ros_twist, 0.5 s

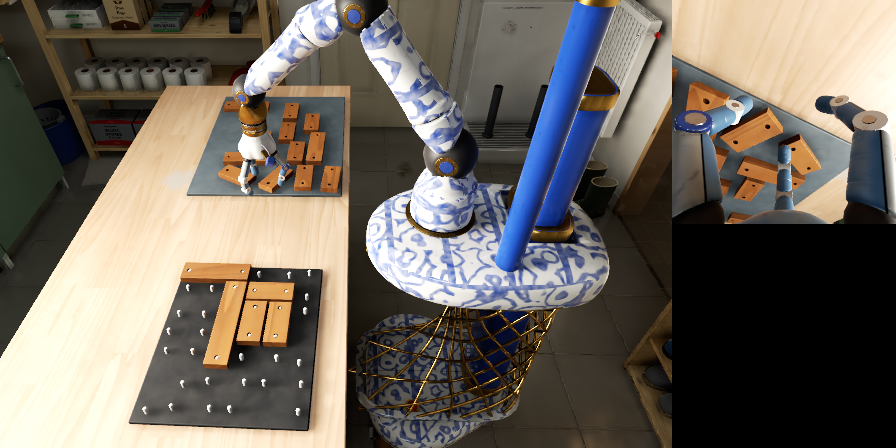R 497 -138 65, 1 0 -100, 100 -1 1, 80, tips 0 -48 147, 41 24 146, -41 24 146. Base. Camera 271 837 822, 3 -73 -68, -100 -2 -1

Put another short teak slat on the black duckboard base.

twist: {linear: {x: -0.018, y: -0.244, z: 0.001}, angular: {x: 0.00, y: 0.00, z: 0.00}}
gripper: {position: 0.081}
thumb: {thumb_x: 0.000, thumb_y: 0.000, thumb_z: 0.000}
index: {index_x: 0.000, index_y: 0.000, index_z: 0.000}
middle: {middle_x: 0.000, middle_y: 0.000, middle_z: 0.000}
cmd_vel: {linear: {x: 0.000, y: 0.000}, angular: {z: 0.000}}
